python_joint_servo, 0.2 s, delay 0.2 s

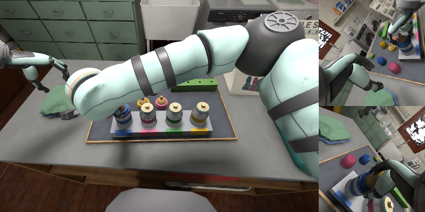R joints 113 13 -83 100 95 -104 137, 400 155 138, 2 -2 -100, 98 17 1, 46, tips 3 9 104, 20 66 105, 4 68 105. L joints 51 114 -37 124 130 -54 9, 422 326 214, 0 0 -100, -82 58 0, 46, tips 12 -10 105, 18 -68 105, 3 -69 105. Torso joints 219. Base. Head 3 45. Camera 154 8 493, 59 4 -81, 6 -100 -1
right.servo_j([1.973, 0.225, -1.440, 1.746, 1.665, -1.821, 2.388])
right.gripper.move(0.046)
right.move_thumb(0.003, 0.009, 0.104)
right.move_index(0.020, 0.066, 0.105)
right.move_middle(0.004, 0.068, 0.105)
left.servo_j([0.897, 1.998, -0.641, 2.164, 2.268, -0.940, 0.155])
left.gripper.move(0.046)
left.move_thumb(0.012, -0.010, 0.105)
left.move_index(0.018, -0.068, 0.105)
left.move_middle(0.003, -0.069, 0.105)
torso.move(0.219)
base.move(0.000, 0.000, 0.000)
head.move(0.060, 0.785)

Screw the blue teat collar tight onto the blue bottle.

right.servo_j([1.977, 0.242, -1.418, 1.753, 1.671, -1.813, 2.339])
right.gripper.move(0.064)
right.move_thumb(0.009, -0.003, 0.103)
right.move_index(0.019, 0.080, 0.105)
right.move_middle(0.004, 0.080, 0.105)
left.servo_j([0.896, 1.998, -0.642, 2.164, 2.266, -0.938, 0.155])
left.move_thumb(0.013, -0.009, 0.105)
left.move_index(0.017, -0.068, 0.105)
left.move_middle(0.003, -0.070, 0.105)
